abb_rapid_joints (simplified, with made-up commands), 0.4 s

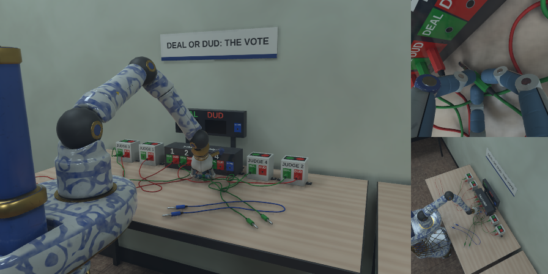R joints -7 61 -26 97 -67 -38 -125, 674 -47 14, 59 23 -78, -73 -27 -63, 11, tips 0 -14 144, 12 4 143, -14 4 144. Torso joints 507. Base. Camera -575 -671 489, 88 43 -21, 44 -90 -2
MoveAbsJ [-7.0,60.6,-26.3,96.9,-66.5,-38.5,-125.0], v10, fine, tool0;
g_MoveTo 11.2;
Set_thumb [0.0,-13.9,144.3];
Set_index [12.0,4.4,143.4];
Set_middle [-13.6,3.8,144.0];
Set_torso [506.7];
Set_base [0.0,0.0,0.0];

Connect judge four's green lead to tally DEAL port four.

MoveAbsJ [-7.0,58.0,-27.0,98.6,-68.8,-38.6,-123.8], v50, fine, tool0;
g_MoveTo 0.0;
Set_thumb [0.0,-8.9,142.2];
Set_index [4.1,2.5,140.4];
Set_middle [-3.7,1.9,139.9];
Set_base [0.1,0.0,0.0];
